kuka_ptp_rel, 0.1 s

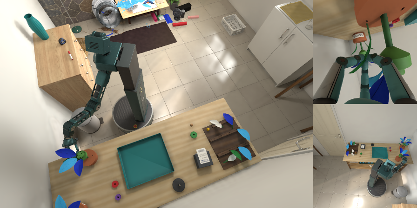R joints -72 48 73 3 -76 -72, 195 694 175, -41 83 -37, -76 -8 65, 3, tips 0 -10 152, 8 5 152, -9 5 151. Torso joints 555. Base. Camera -456 724 1478, 8 -40 -92, -99 -17 -1

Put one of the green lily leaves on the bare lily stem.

PTP_REL {A1 0.04, A2 -0.08, A3 0.08, A4 0.04, A5 0.00, A6 -0.02}
GRIP(0.0)
